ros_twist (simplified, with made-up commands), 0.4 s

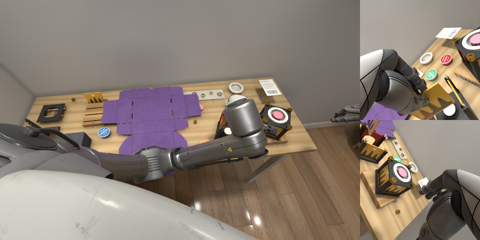R 584 -376 1045, 25 -6 -97, 56 82 9, 104, tips 9 -10 133, 25 112 135, 7 113 135, -11 113 131. L 531 -21 991, 14 -1 -99, -98 -13 -14, 0, tips 17 -43 134, 25 -59 136, 7 -58 135, -12 -47 60. Base. Head 24 56. Camera 120 25 1511, 51 23 -83, 40 -92 0

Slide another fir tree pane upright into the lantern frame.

right_twist: {linear: {x: 0.000, y: 0.000, z: 0.000}, angular: {x: 0.00, y: 0.00, z: 0.00}}
right_gripper: {position: 0.104}
right_thumb: {thumb_x: 0.000, thumb_y: 0.000, thumb_z: 0.000}
right_index: {index_x: 0.000, index_y: 0.000, index_z: 0.000}
right_middle: {middle_x: 0.000, middle_y: 0.000, middle_z: 0.000}
right_ring: {ring_x: 0.000, ring_y: 0.000, ring_z: 0.000}
left_twist: {linear: {x: -0.003, y: -0.017, z: -0.024}, angular: {x: 0.06, y: 0.06, z: -0.04}}
left_gripper: {position: 0.000}
left_thumb: {thumb_x: 0.000, thumb_y: 0.000, thumb_z: 0.000}
left_index: {index_x: 0.000, index_y: 0.000, index_z: 0.000}
left_middle: {middle_x: 0.000, middle_y: 0.000, middle_z: 0.000}
left_ring: {ring_x: 0.000, ring_y: 0.000, ring_z: 0.000}
cmd_vel: {linear: {x: 0.000, y: 0.000}, angular: {z: 0.000}}
head: {pan: 0.00, tilt: 0.00}
